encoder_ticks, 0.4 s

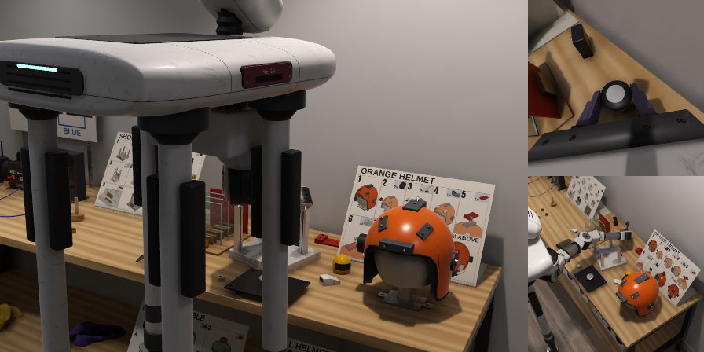R joints -40 78 114 39 136 56 -95, 927 395 18, 31 70 -64, 91 -41 0, 50. Torso joints 677. Base. Camera -809 -756 752, 80 54 -26, 57 -82 2
1592,2931,3347,2495,3599,2685,966,50,677,0,0,2048

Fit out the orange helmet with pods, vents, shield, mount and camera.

1564,2973,3348,2566,3586,2724,1003,40,677,0,0,2048
